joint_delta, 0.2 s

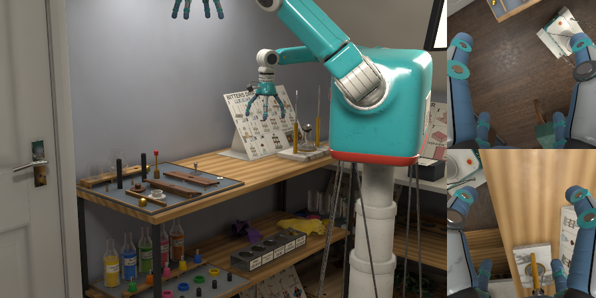R joints 75 69 -71 98 -86 84 -63, 478 -320 1082, 2 3 -100, 30 -95 -2, 121, tips 0 -67 123, 68 0 123, 0 67 123, -68 0 124. L joints 137 35 -131 29 -30 115 -76, 503 238 1463, 0 0 -100, 0 -100 0, 126, tips 0 73 123, 73 0 123, 0 -73 123, -73 0 123. Torso joints 560. Base. Camera -229 1813 1493, 37 -90 -24, -92 -38 0

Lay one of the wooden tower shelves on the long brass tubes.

R501489499484501502494501t500499500i501500500m500501500r500500500 L475478500440497523479500m500500500 B524501508
